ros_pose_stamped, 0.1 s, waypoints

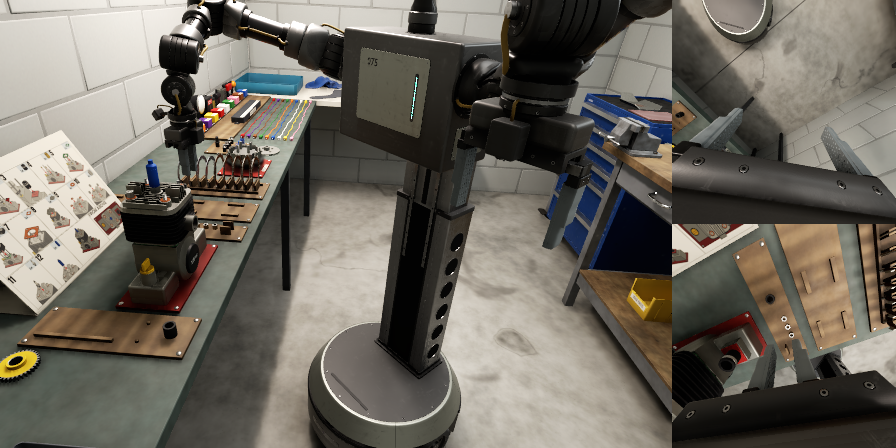R 493 -358 1010, 0 0 -100, -79 -61 0, 24. L 439 486 1226, 0 0 -100, 0 100 0, 110. Base. Camera 866 689 1442, -57 -66 -49, -77 63 5
right_pose: {position: {x: 0.4935, y: -0.3579, z: 1.0102}, orientation: {x: 0.896, y: -0.443, z: -0.001, w: 0.001}}
right_gripper: {position: 0.0236}
left_pose: {position: {x: 0.4395, y: 0.4858, z: 1.2258}, orientation: {x: 0.000, y: -1.000, z: 0.000, w: 0.000}}
left_gripper: {position: 0.1100}
base: {forward: 0.0000, left: 0.0000, turn_left: 0.000}

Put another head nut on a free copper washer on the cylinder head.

right_pose: {position: {x: 0.4934, y: -0.3582, z: 0.9228}, orientation: {x: 0.930, y: -0.368, z: -0.001, w: 0.000}}
left_pose: {position: {x: 0.4393, y: 0.4855, z: 1.2262}, orientation: {x: 0.000, y: -1.000, z: 0.000, w: 0.000}}
base: {forward: 0.0001, left: 0.0000, turn_left: 0.000}
